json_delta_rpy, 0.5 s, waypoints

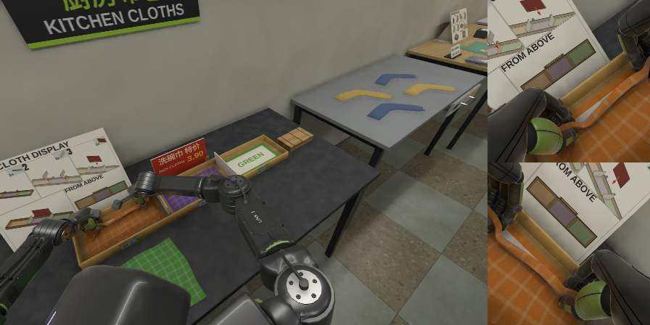R 693 -88 35, 6 1 -100, 98 18 6, 0, tips 15 38 125, 21 52 126, 4 51 126, -13 47 122, -28 49 109. L 693 70 30, 5 -20 -98, -98 20 -9, 0, tips 18 -46 124, 21 -61 125, 4 -49 126, -12 -49 122, -27 -52 109. Base. Camera -14 -54 764, 60 -45 -66, -61 -79 -2

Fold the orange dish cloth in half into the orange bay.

{"right": {"position": {"x": 0.1, "y": -0.3, "z": 0.5}, "grip": 0.35, "thumb": {"thumb_x": -0.1, "thumb_y": -18.8, "thumb_z": -1.2}, "index": {"index_x": -0.2, "index_y": 21.7, "index_z": 0.2}, "middle": {"middle_x": 0.4, "middle_y": 22.7, "middle_z": -0.3}, "ring": {"ring_x": -0.6, "ring_y": 24.8, "ring_z": 1.1}, "little": {"little_x": -0.9, "little_y": 26.2, "little_z": 1.2}}, "left": {"position": {"x": 0.4, "y": -0.1, "z": 0.1}, "grip": 0.37, "thumb": {"thumb_x": -3.0, "thumb_y": 27.0, "thumb_z": 0.7}, "index": {"index_x": 0.1, "index_y": -14.6, "index_z": 1.0}, "middle": {"middle_x": -0.2, "middle_y": -23.7, "middle_z": -0.3}, "ring": {"ring_x": 0.0, "ring_y": -22.0, "ring_z": 0.4}, "little": {"little_x": -1.0, "little_y": -25.1, "little_z": 0.6}}, "base": {"forward": 0.1, "left": -0.1, "turn_left": 0.0}}
